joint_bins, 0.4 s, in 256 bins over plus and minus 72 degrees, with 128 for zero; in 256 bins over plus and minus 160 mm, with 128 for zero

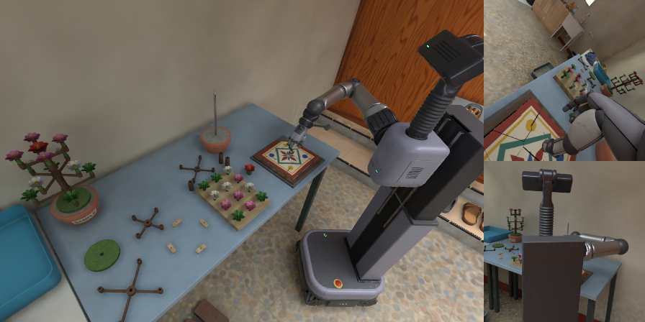R joints 140 88 41 135 -91 -53 2, 391 -175 130, 2 -2 -100, 71 70 0, 38, tips 12 4 104, 12 74 105, 5 36 62, -8 34 55. Torso joints 727. Base. Camera 667 673 867, -4 -72 -69, -100 0 5

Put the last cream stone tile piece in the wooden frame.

128 128 128 128 128 128 128 122 128 128 128 128 128 128 128 128 128 128 128 128 128 128 128 128
